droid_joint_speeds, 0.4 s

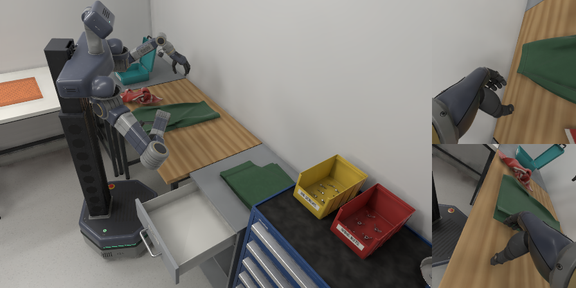R joints 44 65 -111 117 74 -50 -26, 271 -5 827, 0 0 -100, -17 99 0, 90, tips 15 -5 125, 21 99 126, 4 100 125, -13 98 122, -28 98 106. L joints 89 67 -61 104 74 -84 -20, 430 429 1005, 6 16 -99, -93 36 0, 51, tips 15 -14 125, 21 -80 125, 4 -80 126, -13 -80 121, -28 -82 110. Torso joints 555. Base. Camera 309 -1314 1857, 17 75 -63, 98 -16 8

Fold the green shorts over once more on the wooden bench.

[-0.07, 0.19, 0.26, 0.02, 0.29, -0.12, -0.01, 0.15, 0.000, 0.020, 0.003, 0.000, -0.009, 0.001, 0.000, -0.007, 0.000, 0.000, -0.003, 0.000, 0.000, -0.002, 0.000, 0.00, 0.00, 0.00, 0.00, 0.00, 0.00, 0.00, 0.47, 0.000, 0.000, 0.000, 0.000, 0.000, 0.000, 0.000, 0.000, 0.000, 0.000, 0.000, 0.000, 0.000, 0.000, 0.000, 0.000, 0.000, 0.000, 0.000]
